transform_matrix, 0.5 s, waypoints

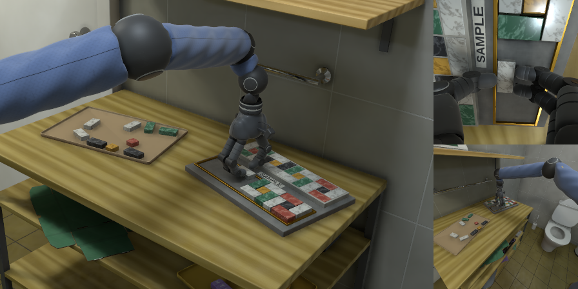R 970 -459 32, 0 0 -100, -98 18 0, 25, tips 0 -25 159, 15 23 161, -15 23 160. Base. Camera -149 -1284 793, 69 57 -44, 66 -75 5
matrix: -0.177 -0.984 -0.003 0.970 -0.984 0.177 0.005 -0.459 -0.004 0.004 -1.000 0.032; gripper: 0.025; thumb: 0.000 -0.025 0.159; index: 0.015 0.023 0.161; middle: -0.015 0.023 0.160
base: 0.000 0.000 0.000

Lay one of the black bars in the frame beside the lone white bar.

matrix: -0.146 -0.989 -0.004 0.960 -0.989 0.146 0.006 -0.431 -0.006 0.005 -1.000 0.058; index: 0.015 0.023 0.160
